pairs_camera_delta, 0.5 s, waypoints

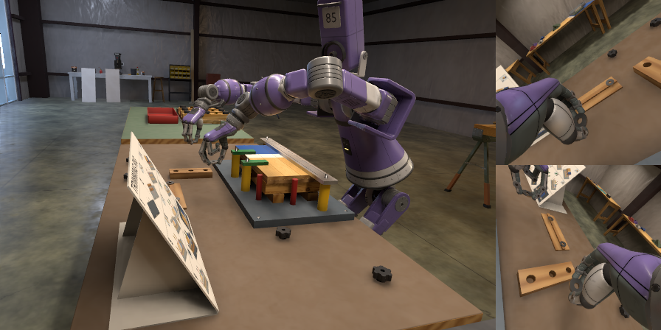R -231 -104 1412, -8 96 27, -53 19 -83, 21, tips 15 28 124, 23 65 125, 6 64 125, -10 43 56. L -117 -15 1147, -8 96 28, 96 0 29, 22, tips 15 -28 124, 24 -65 125, 6 -65 125, -10 -43 56. Base. Camera 450, 6 -96 -28

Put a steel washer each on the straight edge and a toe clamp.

R: position x=+109 y=-5 z=-12 rotation rx=+2.3 ry=-35.9 rz=-11.4 grip=-15 thumb thumb_x=+0 thumb_y=+13 thumb_z=-4 index index_x=+0 index_y=-8 index_z=-2 middle middle_x=+0 middle_y=-7 middle_z=-2 ring ring_x=+0 ring_y=+0 ring_z=+0 | L: position x=+115 y=-51 z=+5 rotation rx=+0.1 ry=+0.2 rz=-0.6 grip=-15 thumb thumb_x=+1 thumb_y=-13 thumb_z=-4 index index_x=-1 index_y=+7 index_z=-2 middle middle_x=+0 middle_y=+6 middle_z=-2 ring ring_x=+0 ring_y=+0 ring_z=+0 | base forward=+0 left=+0 turn_left=+0.0
